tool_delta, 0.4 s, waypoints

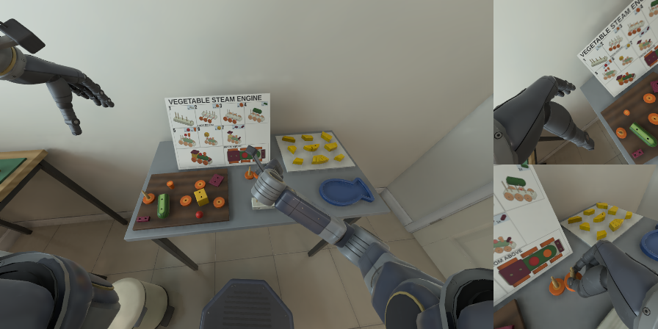R 53 498 408, -40 77 49, 78 1 62, 0, tips 15 35 124, 16 55 125, 7 45 62, -10 43 56, -22 42 51. L -371 220 352, 0 100 0, -3 0 -100, 96, tips 15 12 123, 21 -106 124, 4 -106 125, -13 -107 122, -28 -104 102. Base. Camera 578, 0 75 66, 100 0 0

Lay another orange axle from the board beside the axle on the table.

R469506532497500503499t502513495i502488495m500500500r500501500l500500500 L500500500500500500500 B500500500
